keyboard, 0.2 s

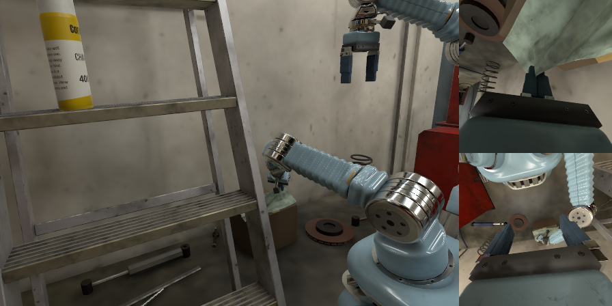R 374 14 811, 0 100 0, -89 0 -45, 94. L 224 517 1229, 23 77 60, -91 -6 42, 6. Camera 794, -1 26 97, 100 5 0

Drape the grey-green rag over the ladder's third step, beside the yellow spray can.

L> d3 r31 s33 q1 x5
